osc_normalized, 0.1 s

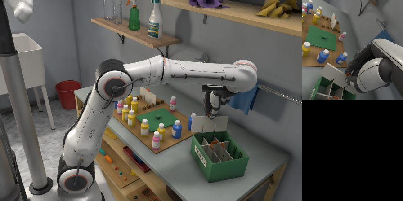R 633 -8 223, 5 7 -100, 40 91 9, 0, tips 21 56 176, 33 76 178, 9 76 177, -15 60 80, -31 60 73. Base. Camera -40 -658 787, 44 75 -50, 88 -48 4

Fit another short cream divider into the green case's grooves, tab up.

[-0.005, -0.149, -0.006, -0.001, -0.004, 0.073, 1.00, 0.000, 0.000, 0.000, 0.000, 0.000, 0.000, 0.000, 0.000, 0.000, 0.000, 0.000, 0.000, 0.000, 0.000, 0.000, 0.000, 0.000, 0.000]
